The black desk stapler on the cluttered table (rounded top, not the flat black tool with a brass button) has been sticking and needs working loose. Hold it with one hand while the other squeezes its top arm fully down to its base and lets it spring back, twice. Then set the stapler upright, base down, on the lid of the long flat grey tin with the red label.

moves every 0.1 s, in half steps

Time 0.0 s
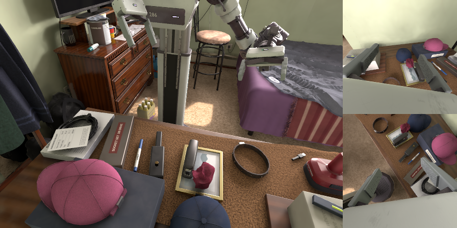C538 R478557415538580453444480420104e401462456 L568564377461517410414527543104e606584493

R499498503 L499498503500500500490
L486510490504498501500
L466528470513498500481
L447548453521496499500
L434564447527492499487
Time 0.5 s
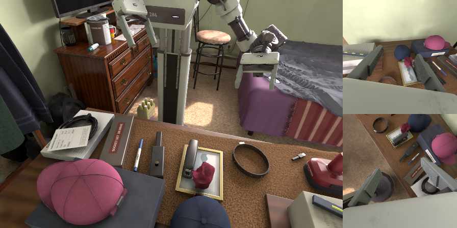C538 R478557415538580453444480420104e401462456 L561571370462526411413523543082e606584485

L426576452534488501500
L423580462539488501484
L422584472542486500500e474492386
L423588481544484497483e464490381
L424592489544482497500e450490382
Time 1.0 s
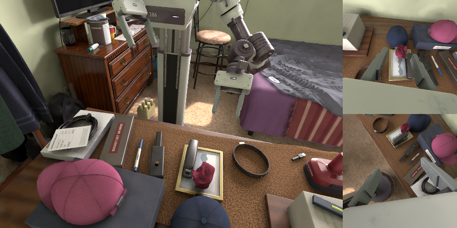C538 R478557415538580453444480420104e401462456 L543590361472552420408510539058e599585459

L427592496542482498500e450478384
L430594506541482496500e454468387
L434596513538482495500e453464398
L447592519533484497500e459472427
L459580523523488498500e471488461
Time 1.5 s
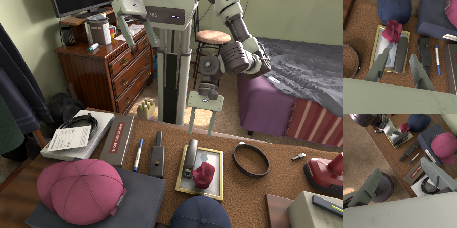C538 R477557415538580453444480420104e401462456 L526616362485578439403501525052e588579435

L475554519512494498500e483500487
L488526513
L496504506
L499498503501500502500
hold
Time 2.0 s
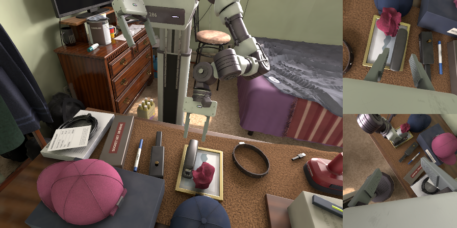C538 R478557415538580453444480420104e401462456 L524621364487580441403501523052e586579434

hold
hold
hold
L499496504
L498494505
hold
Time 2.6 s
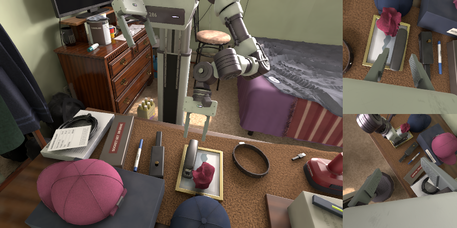C538 R478557415538580453444480420104e401462456 L524621364486580441403500523052e586579434

hold
hold
L497524497501500497500
L497550491
L497570491501500497500
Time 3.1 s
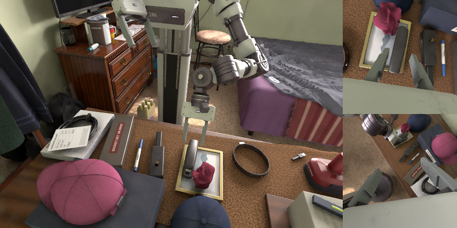C538 R478557415538580453444480420104e401462456 L523628363488581442403501523052e586580435

L499572492
L501562496500500500500
L502550499
L501526502
L499510504
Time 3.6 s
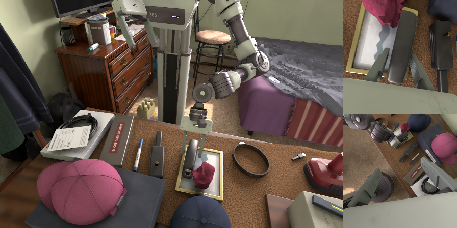C538 R478557415538580454444480420104e401462456 L523640362488581443403502523052e588581439

hold
hold
hold
L500500500
L498504501
L498506501
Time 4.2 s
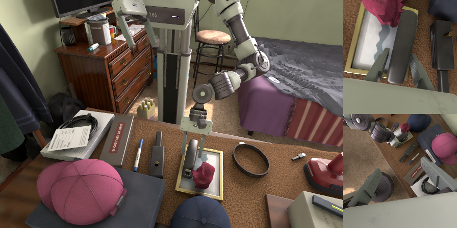C538 R478557415538580454444480420104e401462456 L523641362488581442403501523052e588581439

L498508501
L498510501
L499510503
L499508503499500498468
L499498503
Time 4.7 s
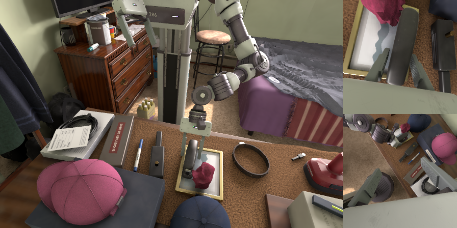C538 R478557416538580453444480420104e401462456 L522642361488580442403501523049e588581439

L501498502
L503498501500500500500
hold
hold
hold
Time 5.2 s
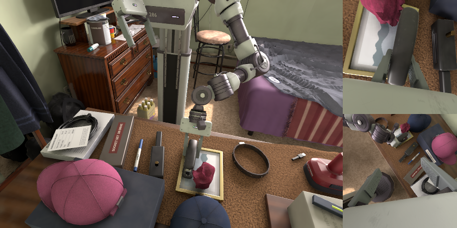C538 R478557415538580454444480420104e401462456 L523642361488581442403502523037e588581439

L499498503
R497502497499502498497 L497494503
R489510476502506495500 L495476504
R481520452506510487496 L489452504
R470528432510516480500 L472428506
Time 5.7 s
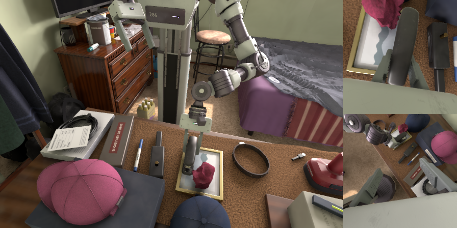C538 R476559409541579454439486422098e397467454 L522637362488581442403501523037e588581438

R460534423514522474497e438582492 L453418510501500502500
R456536424517526471500e442580497 L433418515500498511500
R455538427520528465500e446580502 L419424518499496522500
R453538432523530462497 L408434522499494528500
R450538437524532460495 L401446525500494530500
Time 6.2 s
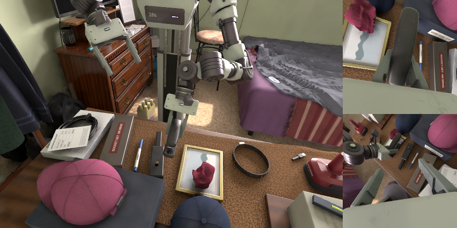C538 R465569389552574457423518439090e383487454 L503619366477578441403487520037e573586434

R450540443528534458500 L395454527502494531500
R450540450530532460497 L391458528503494533500e436520506
R452538455531530461500 L391464528503494533500e445520511
R454538461533530461497 L394470529502496531500e456518514
R458540466533530461500 L395474527502496529500
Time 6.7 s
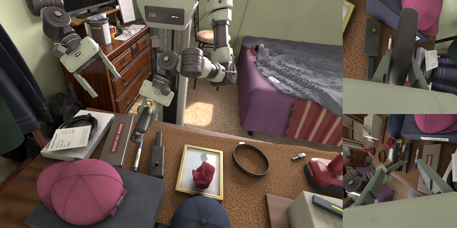C538 R452580377565565461424559471084e376505455 L475611372460571442409461515037e558590435

R459542468535528460497 L396476529503496527500
R461546469537526461500 L396480529505498526500
R464550470537524466497 L401484527504498522500
R474550473527518475500 L419490522502498518500
R483544481516512486500 L441492519500500513500
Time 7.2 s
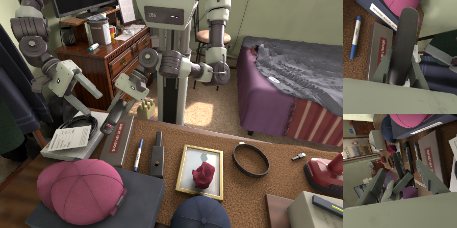C538 R443592369575556464442581505078e376521453 L451608377449565443417445510037e549590433

R494526489 L470494511
L491496505499500503500
R503498501498500501500
hold
hold
hold
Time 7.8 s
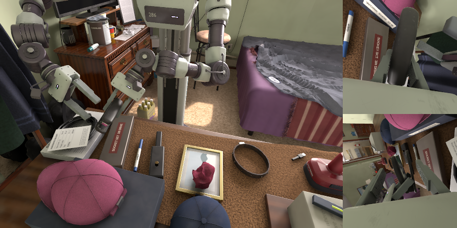C538 R442595368575555464443582507078e377524452 L448608378448564443418443511037e548589432

hold
R505496502 L504498501
hold
hold
hold
R521514493
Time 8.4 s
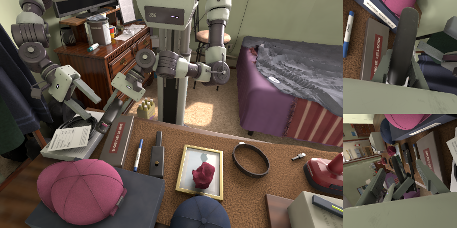C538 R443594368575555464443582507078e377524452 L448608378448564443418443511037e548589432

R543532483501500497500 L503496501
R562544476
R563544473502500499492
R556536478
R541528485500500500460
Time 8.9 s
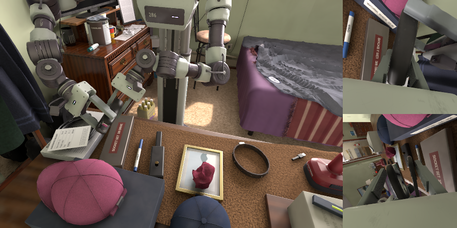C538 R456605362576555465444582508069e386532444 L449608378448564443418443511037e548589432

R521518493498500501460
R504512501498500501466
R497506503
R497504503
R499502503
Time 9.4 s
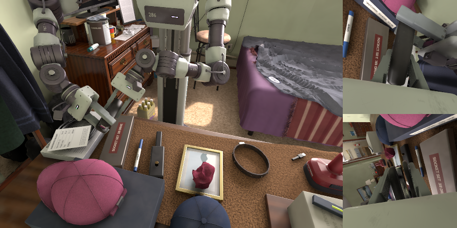C538 R457607361576555465444583508043e389535443 L448608378448564443418443511037e548589432

hold
hold
R504494505500500500524
R506490504
R506490504
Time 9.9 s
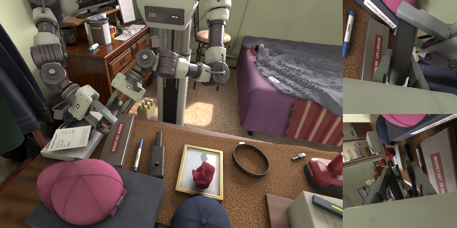C538 R457607361576555465444583508057e389534443 L449608378448564443418443510037e548589432

hold
hold
R503498501498500501500
hold
hold
hold
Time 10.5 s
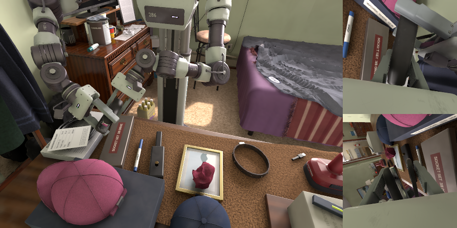C538 R457607361576555464444582507067e388534443 L449608378448564443418443511037e548589432

R501500502500498500463
R498502501
R498504501
R499504503
hold
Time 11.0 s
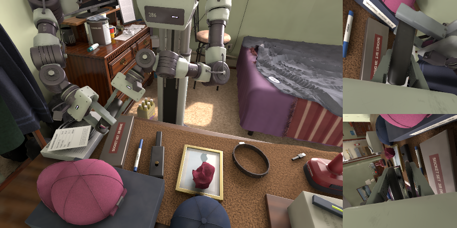C538 R457608361576555465444583507046e389535442 L448608378448564443418443511037e548589432

hold
R501498504
hold
hold
R504492505500500500524
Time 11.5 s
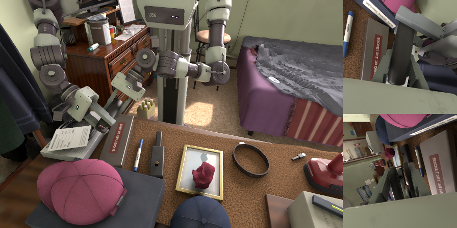C538 R457608361576555465444583507043e389535442 L448608378448564443418443511037e548589432

R506488506500500500535
R506488506
hold
hold
hold
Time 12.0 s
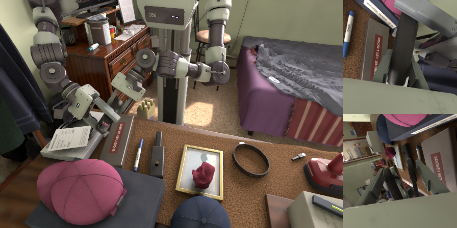C538 R457606361576555465444583507078e388534443 L449608378448564443418443511037e548589432

hold
R497494503e503492497
R472476516
R442454529
R423442540
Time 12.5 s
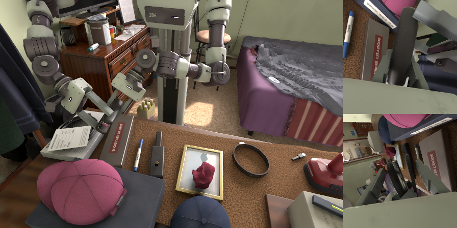C538 R450601365576555465444582507078e384530446 L449608378448564443418443511037e548589432

R422440543500500500500 L501498504
R434448536 L502500506498498494500
R450460526 L505504507497496486500
R476478515 L507508508496494478500
L507514508496494472500
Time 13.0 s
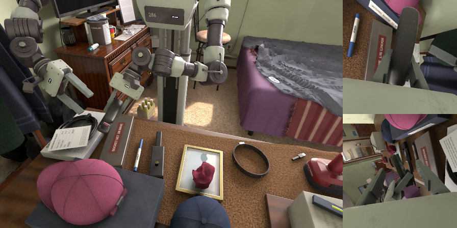C538 R437591371576555464444583507078e374522456 L449609379455567441414450509037e545588431

L508516510495492468500
R503498501 L508520510496492465500
L508524512497490463500
L508528512499492462500
L511538513499492462500
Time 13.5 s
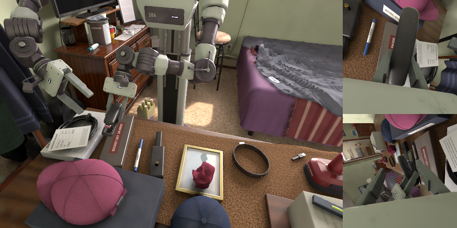C538 R437591371576555465444583507078e374521456 L451616381484576437402482503037e533586430

L512546511500492464500
L510560509499494473500
L506566506500496483500
L504562505
L502548506
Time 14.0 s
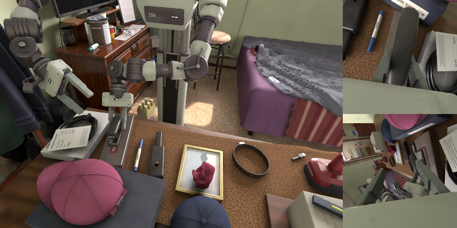C538 R437591371576555465444583507078e374521456 L452632383501578437400500499037e525583428

L503524503
hold
hold
hold
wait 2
L501500502
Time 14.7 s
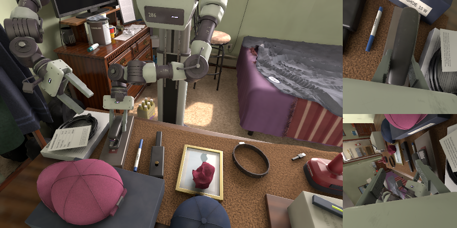C538 R437591371576555465444583507078e374521456 L452634383500578437400500499037e525582428

L501504502
L503508501
L503508503
L503510503
L503510501
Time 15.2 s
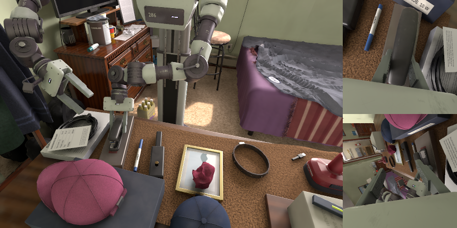C538 R437591371576555465444583507078e374521456 L452636383500578437400500499037e525582428

L503496501
hold
hold
hold
hold
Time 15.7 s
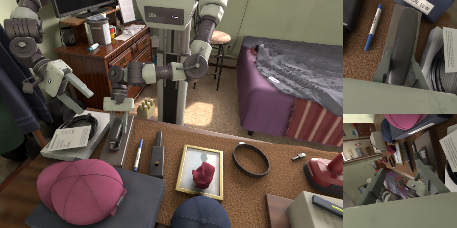C538 R437591371576555465444583507078e374521456 L452636383500578437400500499037e525582428

hold
L501498502500500500511
hold
hold
hold
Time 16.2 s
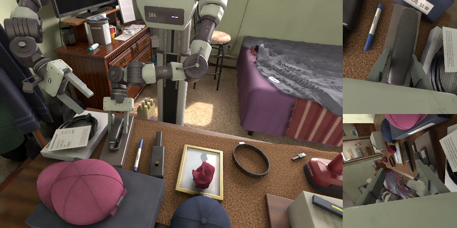C538 R437591371576555465444583507078e374521456 L452636383500578437400500499048e525582428

L503498503500500500514
L503482503
L503460501500500500517
L503434501
L501420502500500500507
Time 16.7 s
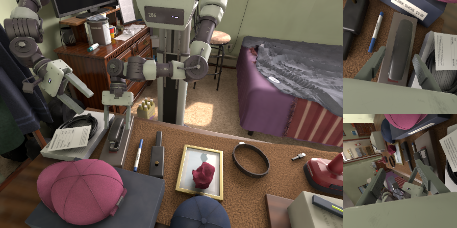C538 R437591371576555465444583507078e374521456 L452627383500578437400500499071e525583429

L503412501
L503412501500500500510
L503422501
L503440501
L503464501
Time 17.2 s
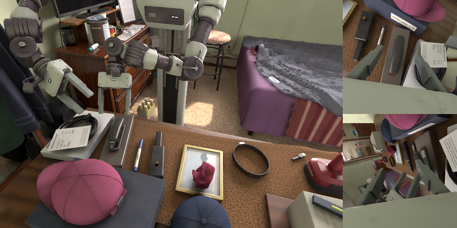C538 R437591371576555465444583507078e374521456 L452610383500578438400499500084e521585433

L503484501
hold
L501498502498500501500
hold
L503498501
